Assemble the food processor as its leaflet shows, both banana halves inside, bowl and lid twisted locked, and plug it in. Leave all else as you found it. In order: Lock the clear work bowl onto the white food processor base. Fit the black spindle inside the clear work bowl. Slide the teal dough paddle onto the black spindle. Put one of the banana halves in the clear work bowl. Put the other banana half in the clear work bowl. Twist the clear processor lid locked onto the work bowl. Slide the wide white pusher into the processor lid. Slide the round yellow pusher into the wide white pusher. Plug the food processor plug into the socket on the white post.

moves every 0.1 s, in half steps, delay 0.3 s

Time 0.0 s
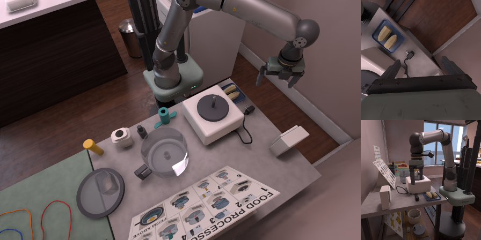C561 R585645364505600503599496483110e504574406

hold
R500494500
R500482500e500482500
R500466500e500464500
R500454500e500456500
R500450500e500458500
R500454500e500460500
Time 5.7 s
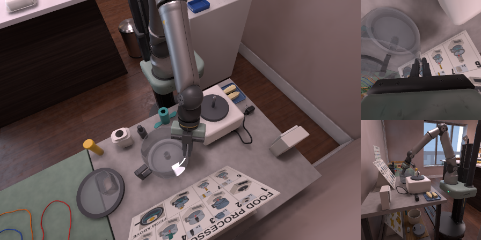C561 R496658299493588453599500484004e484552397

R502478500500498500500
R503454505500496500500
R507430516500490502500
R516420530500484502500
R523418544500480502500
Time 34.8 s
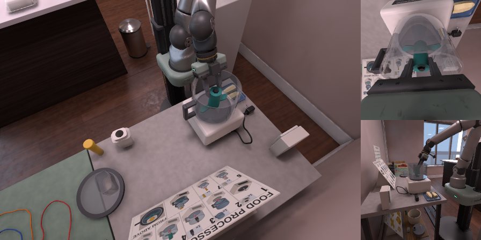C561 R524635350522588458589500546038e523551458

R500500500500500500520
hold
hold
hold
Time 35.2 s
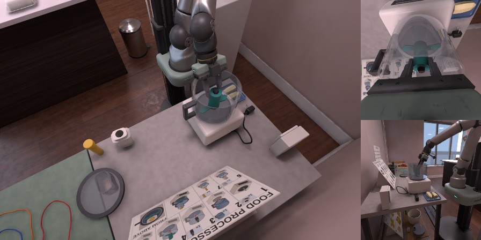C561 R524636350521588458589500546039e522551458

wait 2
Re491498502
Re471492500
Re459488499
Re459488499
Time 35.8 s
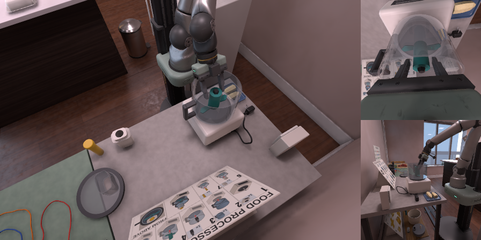C561 R524636350521588458589500546058e522551458

Re462490498
Re464490498
Re466492497
Re468494497
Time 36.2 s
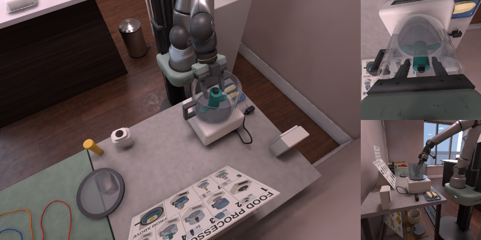C561 R524636350521588458589500546058e515549457

Re470496498
Re472496496
Re472496496
Re474496497
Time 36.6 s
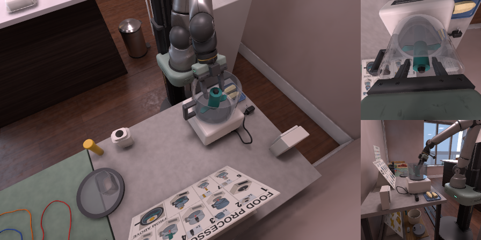C561 R524636350521588458589500546058e507547457

R500498502e476498499
R496482511502498502500e481500512
R491462523505492505500
R492442539510482508500
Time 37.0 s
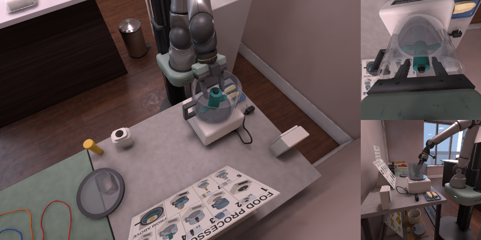C561 R524636350521588458589500546058e501546456

R497430554517472514500
R509436573522464521500e484508535
R529450586523460525500
R543478587523458527500
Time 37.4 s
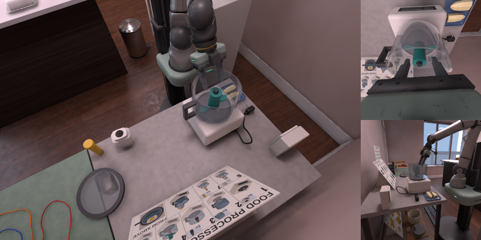C561 R523626356521592465584502554058e498547462

R554506583520458529500
R558528572518458530500
R556540563516456532500
R554550553511456533500
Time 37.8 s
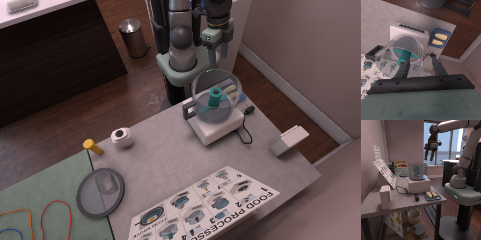C561 R530618375509599486563505577058e496548468

R551556548509458535500
R548560541507458534500
R546564534503458533500
R542568532499458533500
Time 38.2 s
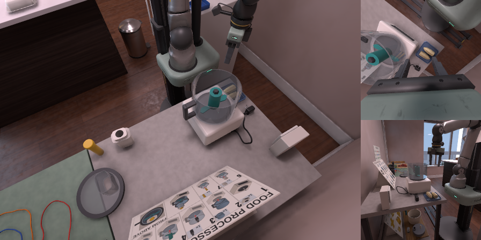C561 R542627388487599495532509594058e496547462

R541574527497458534500
R538578522495460534500
R537582516491460531500
R530580515490464527500
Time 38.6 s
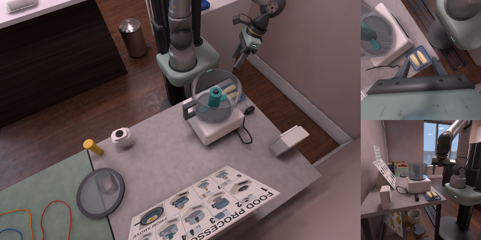C561 R552642396463592488497512599058e501545441

R521576509491468523500
R514566503492474517500
R508556502493480513500
R504544501494486509500e549534472
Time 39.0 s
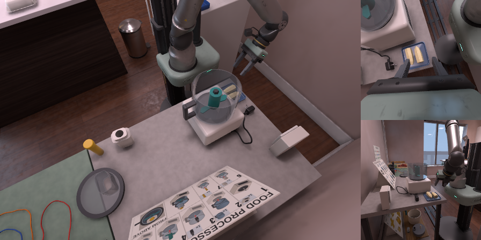C561 R559660399448580470466513593058e518553414

R502534498495490505500
R500518498497494503500
hold
R500500500
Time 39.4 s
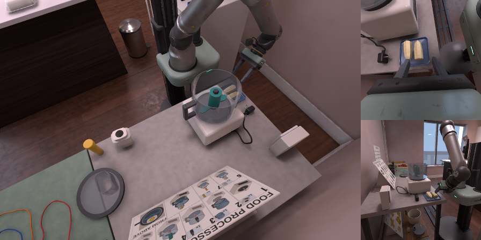C561 R561671399446574459453514587058e533562404

hold
R498502500500500500481
R492508490
R484518478500502498500
R478526477
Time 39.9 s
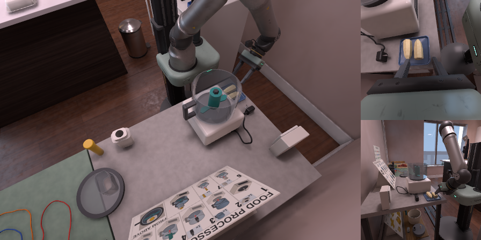C561 R561673399446572457450514586058e535564403

R478528481502500500500
R483524484
R486518489
R490514498
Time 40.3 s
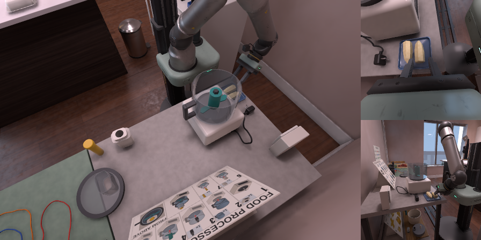C561 R558677396446573457451515586039e535565401

R495510505
R497504505
hold
hold
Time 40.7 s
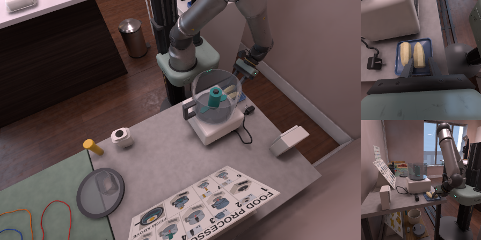C561 R554681393446573458451514586039e535566399

hold
R500500500500500500497
hold
R500500500500500500497
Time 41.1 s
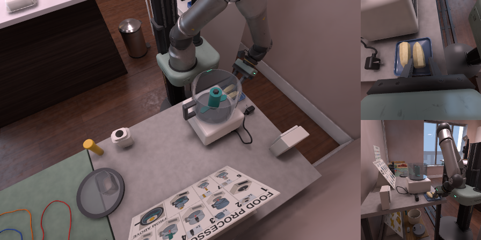C561 R554682394446573457451514586039e536566399

hold
R500500500500500500497
hold
R500500500500500500497
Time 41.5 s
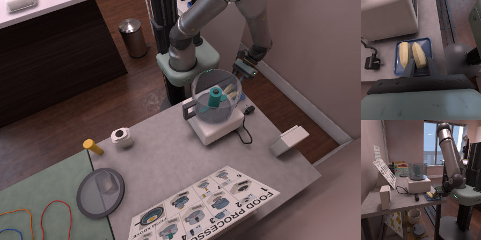C561 R554682394446573457451514586033e536566399

hold
R500500500500500500497
hold
hold
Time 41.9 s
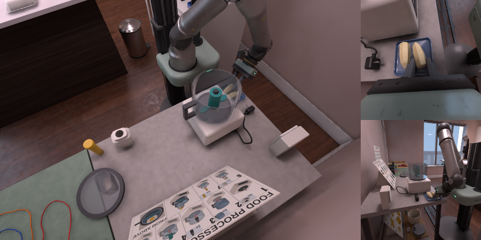C561 R554682394446573457451514586029e536566399

hold
R500474500501504496500
R500446500504508493500
R500422502509512488500
R500408500514518483500
R498396498515524477500
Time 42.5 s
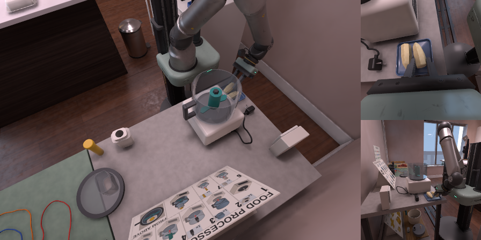C561 R554678394447574459453514587028e533565400

R499392494516528473500
R496390489515532470500
R496390483513532468500
R495394474513532466500
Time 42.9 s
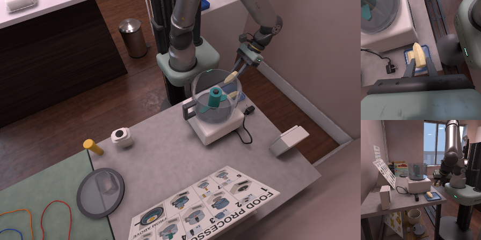C561 R554657394454585475469511594028e514551415

R493396466511534466497
R489400455508534463500
R485404446506534462500
R480414432504534464500
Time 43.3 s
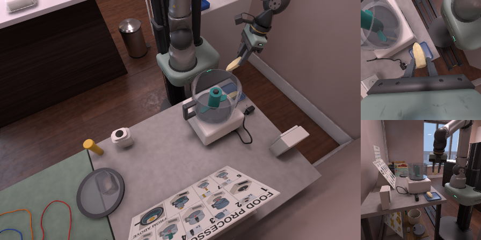C561 R553632389474596494496506600028e501545442

R476426419500534463500
R472440410497532465500
R469456405497528469500
R468476409495524474500
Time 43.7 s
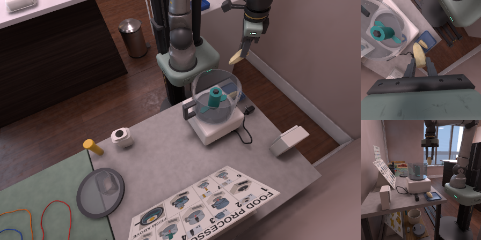C561 R549612376503600500523499597027e498545451

R471492418494522478500
R476504429496518481500
R481514445497512485500
R488518463496508491500
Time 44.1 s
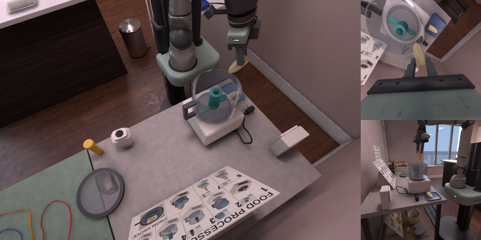C561 R543603358523597495540495592027e497545445

R492520478497506495500
R498514491498504498500
hold
hold
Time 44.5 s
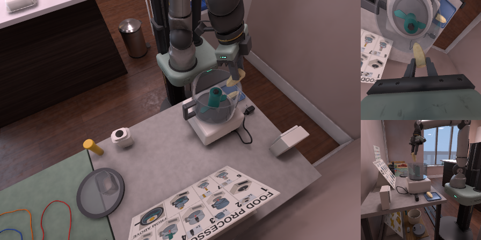C561 R539606345534594489549492587026e496545439

hold
R500510500503508503500
R500524500507516506500
R500542500507512504500
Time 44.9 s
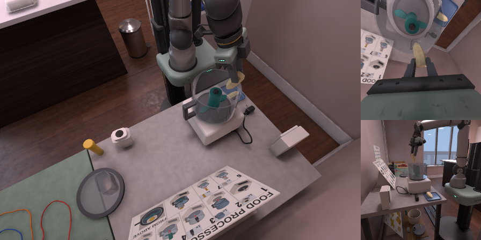C561 R538607344534593489550492586026e496545438

R500554500
R500560500
R500560502
R500560502
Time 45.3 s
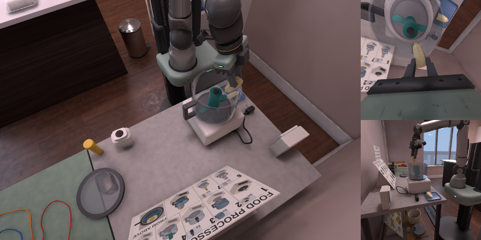C561 R538615344531595490557490582026e496545436

R500558500
R500554500
R498548500
R500534500
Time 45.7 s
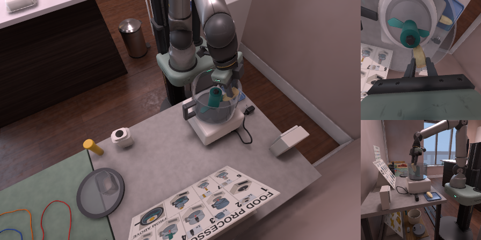C561 R538628344531595490557490582026e496545433

R500524500
R500512500
hold
hold
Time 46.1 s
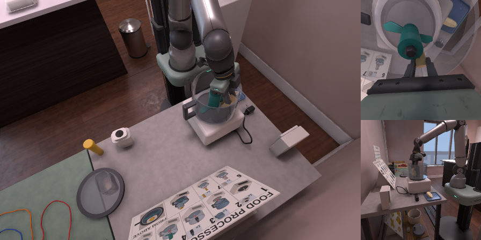C561 R538637344531595490557490582026e496546429

R500500502500502502510
hold
R500500500500500500500
hold
hold
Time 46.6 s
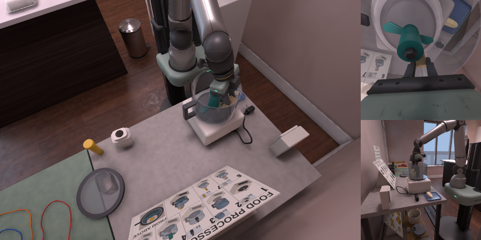C561 R538639344530595490557490581037e496546429

hold
R500474500502496502509
R500446502503492505500
R502424509506484511500
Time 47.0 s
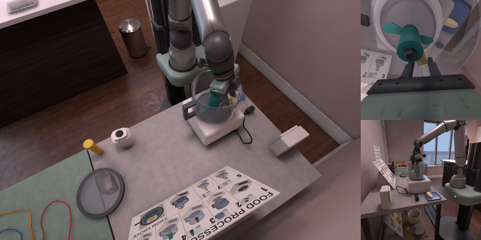C561 R538639344530595490557490581036e496546429

R505412515508476520500
R519412535511470525500
R533426554512468529500
R547472569509464533500
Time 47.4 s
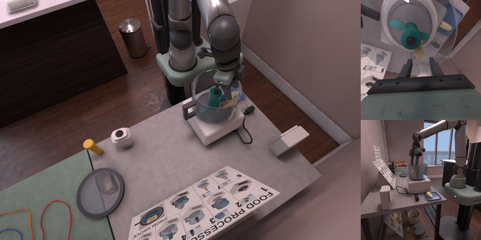C561 R539625345525597495550491586045e496545431

R555520579507460534500
R551554576507460536500
R545572569505460536500
R540582560501460535500e525512452
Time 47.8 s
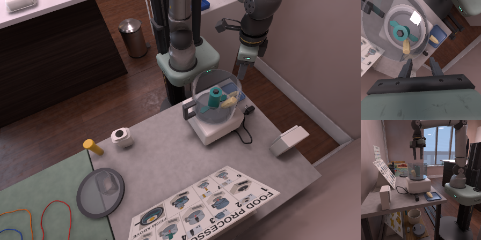C561 R547615358502600506528494596045e498545431

R537586555496460536500
R532588550494460536500
R533590548493460533500
R530592541489462530500
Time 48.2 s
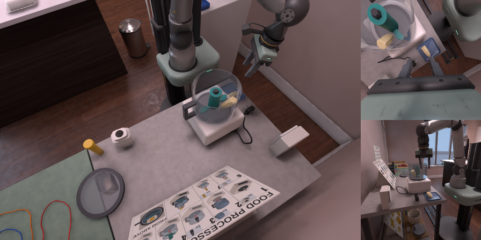C561 R556629372476597505502495600045e503547424

R527590536488466528500
R520584531489470524500
R513576523490476518500
R507566516491480514500
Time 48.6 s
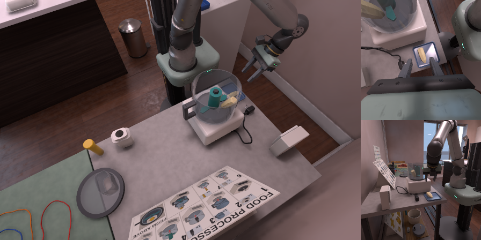C561 R563652383450585486470498595045e516553411

R502556509494484511500
R495542503496490507500
R490528498497494505500
R495514497498496502500
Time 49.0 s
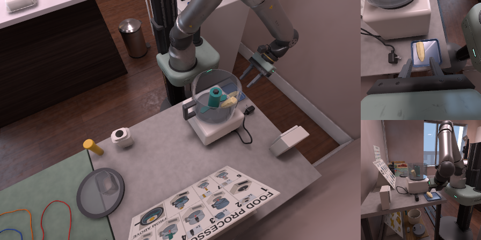C561 R566668387442576470453500588045e531562403

hold
R500500500
hold
R498502500
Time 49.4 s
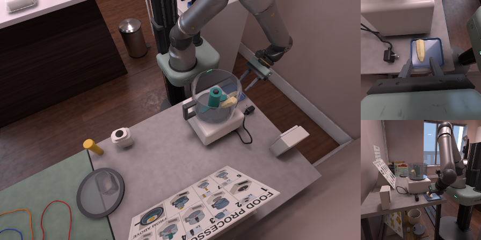C561 R565673387441573465449500586045e536566401

R489514496
R482526490e500510482
R479530485
R477530485
R480524490
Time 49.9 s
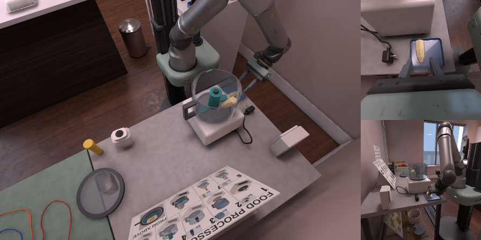C561 R563675386441573466449500586045e536566401

R485518493
R491510496
hold
hold
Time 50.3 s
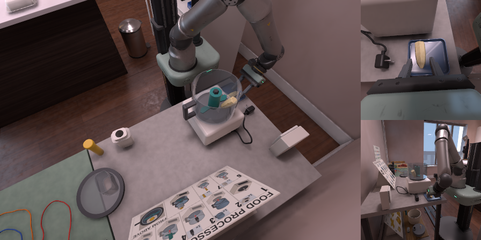C561 R559681384441573466450500586045e536568397

hold
R502498500500500500497
hold
R500500500500500500497
hold
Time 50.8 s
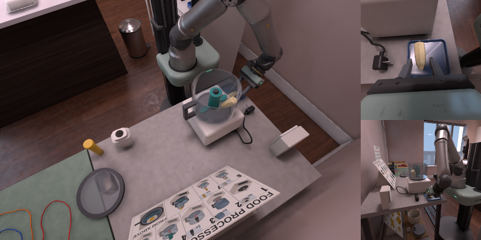C561 R558682383441573466449500586045e536568397

R500500500500500500497
hold
R500500500500500500497
hold
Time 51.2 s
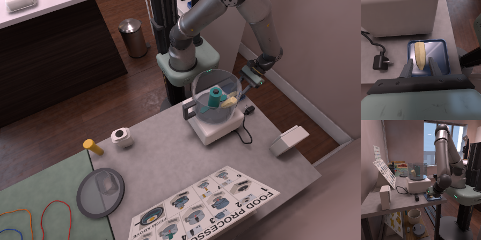C561 R558682383441573466450500586038e536568397

R500500500500500500497
hold
R500500500500500500497
hold
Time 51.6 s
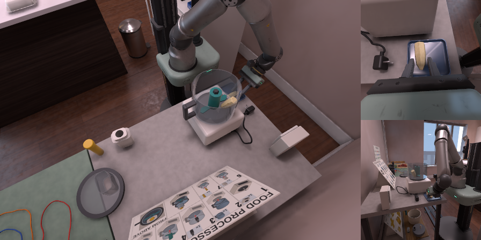C561 R558682383441573466450500586032e536568397

R500500500500500500497
hold
R500500500500500500497
hold
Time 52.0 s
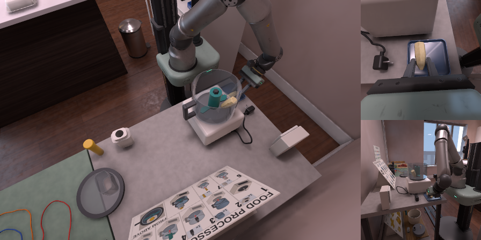C561 R558682383441573466450500586026e536568397

R500500500500500500497
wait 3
R500476500502504498500
R500448502503512495500
R499426504505524487500
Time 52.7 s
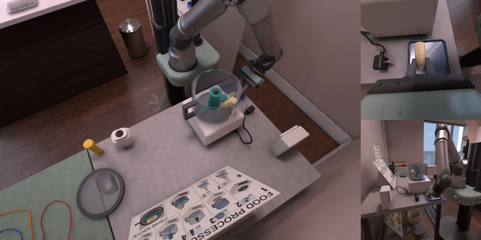C561 R558682383441573466449500586023e536568397

R498414502508534481500
R496406501509542479500
R496406499507546477500
R497410495505548475500
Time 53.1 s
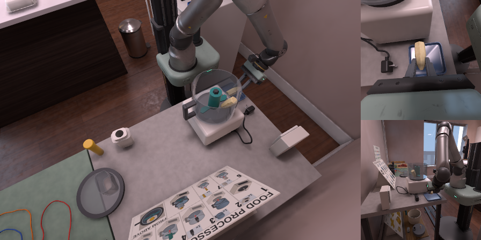C561 R558672384442577473458500591023e529562401

R495414493503548474500
R494418489500548473500
R491420484498548473500
R488422479495548474500
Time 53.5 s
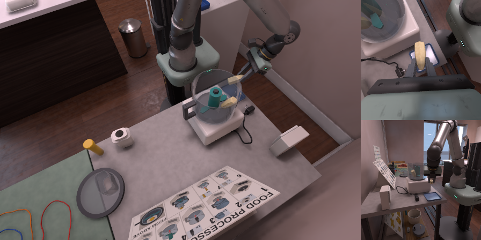C561 R557651383453588496491500600022e513552413

R487426475493546476500
R484428470491546478500
R481432465489548477497
R478434460484548478500
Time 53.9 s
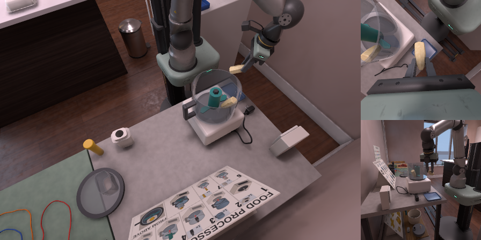C561 R555633380473596508528500596022e503547427

R475438456484546480500
R470442449481546482500
R463446443479548483500
R458452438479548483500
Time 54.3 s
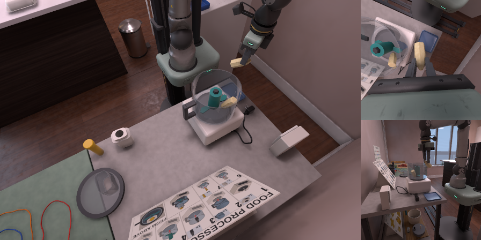C561 R551617372494600505561500579022e499545439

R453460431479546485500
R450472426476546489500
R448482426475544493500
R448496429478538495500
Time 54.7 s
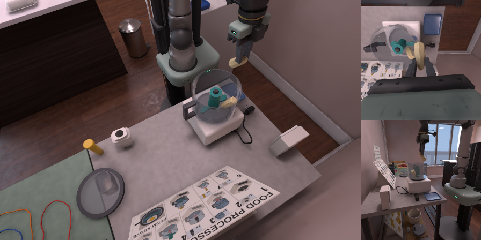C561 R543605360507599489585500552022e497545446

R453508435480534496500
R462520447482528498500
R470528461486522499500
R482530478490516500500
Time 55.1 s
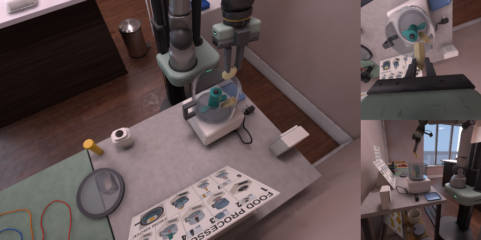C561 R532601344507595470598500521021e497545446

R492528488494512501500
R497516495
hold
hold
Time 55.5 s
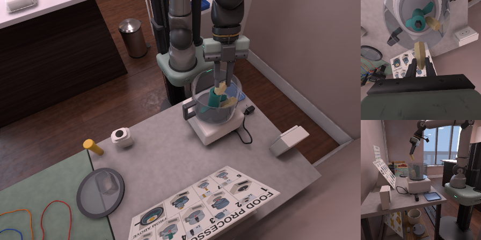C561 R525606334501591459600500503021e497545444

hold
R502518502498502500500
R502536502496504499500
R502548502
